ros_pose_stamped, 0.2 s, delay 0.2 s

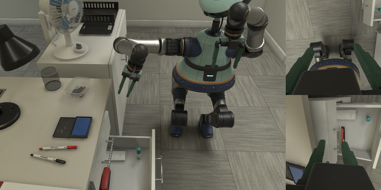R 410 -469 793, 8 -35 -93, 13 93 -34, 32. L 410 -34 959, 0 0 -100, 0 -100 0, 80. Camera 1248 -343 1514, -75 -3 -66, -4 100 -1
right_pose: {position: {x: 0.4105, y: -0.4695, z: 0.7933}, orientation: {x: 0.055, y: 0.982, z: -0.175, w: 0.053}}
right_gripper: {position: 0.0317}
left_pose: {position: {x: 0.4096, y: -0.0337, z: 0.9594}, orientation: {x: 1.000, y: 0.000, z: 0.000, w: 0.001}}
left_gripper: {position: 0.0800}

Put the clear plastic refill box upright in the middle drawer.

right_pose: {position: {x: 0.3874, y: -0.5484, z: 0.8357}, orientation: {x: 0.085, y: 0.987, z: -0.131, w: 0.024}}
left_pose: {position: {x: 0.4096, y: -0.0338, z: 0.9595}, orientation: {x: 1.000, y: 0.000, z: 0.001, w: 0.001}}
